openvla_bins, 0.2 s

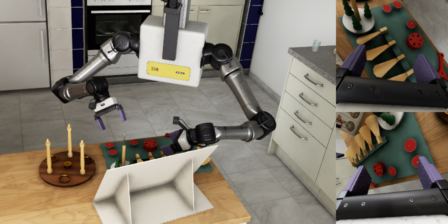R -237 47 1805, 39 92 0, -90 38 21, 94. L 5 130 1731, -82 26 51, 34 -48 81, 94. Base. Camera 1101, 9 -86 -50

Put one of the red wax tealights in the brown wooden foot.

146 130 122 128 119 132 255 128 128 128 128 128 128 255 128 128 128
